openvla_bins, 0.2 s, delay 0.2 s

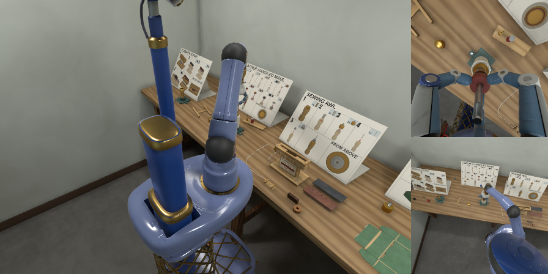R 172 -181 1382, 2 71 70, 74 47 -49, 30, tips 0 -23 131, 20 11 132, -19 11 131. Base. Camera 1659, -3 -80 -60

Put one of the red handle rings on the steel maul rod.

128 128 128 128 128 128 27 128 128 128 128 128 128 128 128 128 128 128 128
